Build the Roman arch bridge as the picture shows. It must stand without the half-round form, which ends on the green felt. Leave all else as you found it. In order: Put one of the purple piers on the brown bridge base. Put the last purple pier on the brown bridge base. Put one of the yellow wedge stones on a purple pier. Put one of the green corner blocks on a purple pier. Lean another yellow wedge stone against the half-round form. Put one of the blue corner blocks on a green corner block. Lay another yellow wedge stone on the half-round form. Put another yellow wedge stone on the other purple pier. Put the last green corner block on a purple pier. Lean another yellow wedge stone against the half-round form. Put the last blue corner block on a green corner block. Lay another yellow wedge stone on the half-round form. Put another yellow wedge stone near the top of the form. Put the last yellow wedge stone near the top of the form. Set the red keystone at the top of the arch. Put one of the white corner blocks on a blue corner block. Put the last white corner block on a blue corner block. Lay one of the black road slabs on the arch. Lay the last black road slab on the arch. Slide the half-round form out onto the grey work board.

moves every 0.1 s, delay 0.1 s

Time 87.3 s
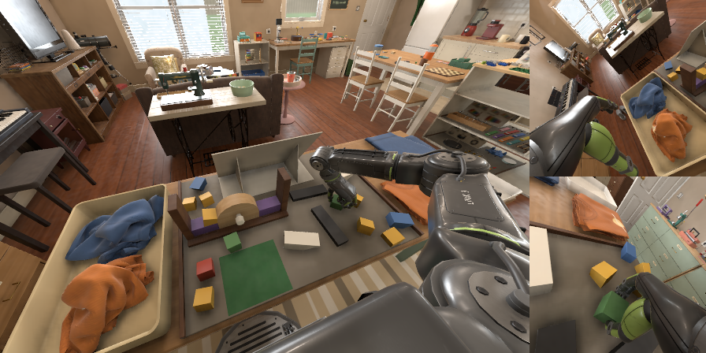C545 R573639356500600500592500461040t515518624i523573625m506572626r490541557l479540553e598567316 L380546258500600500535500406096t515512623i523394624m506394625r490460566l479461560e373557189 E480545

R475480486500486500500
R462480479500478500500r500501499l500501499e497490504
R454479476500473500500e490489509
R451480476499472500500e481483515
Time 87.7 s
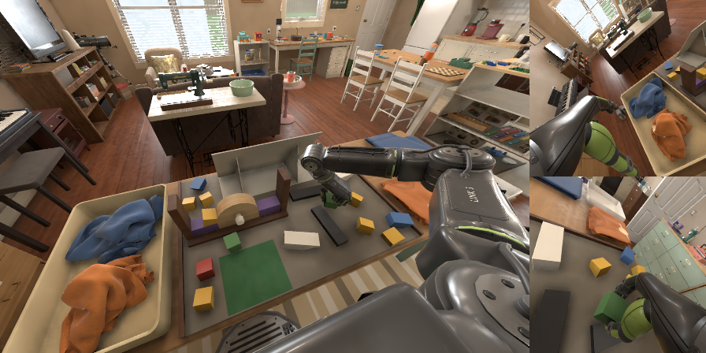C545 R560629350500600501599500484040t515518624i524572625m506572626r490542556l478541551e597564317 L380546258500600500535500406096t515512623i523394624m506394625r490460566l479461560e373557189 E480545

R450480477499472500500e474473519
R450480477499472501500e467463520 Le499496500
R450480478499472501500e461457518
R450479480499472500500e458462515
